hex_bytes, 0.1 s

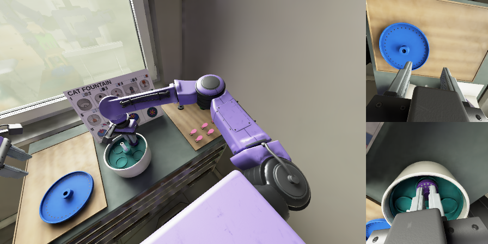R -244 500 311, 0 100 0, 100 0 -7, 12. L -550 415 154, 0 100 0, -51 0 86, 58. Base. Head -32 50. Camera 612, 0 77 64, 100 0 0

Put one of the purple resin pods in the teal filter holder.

7FF7F7820800800800FFF800800800800800800615800800800800800
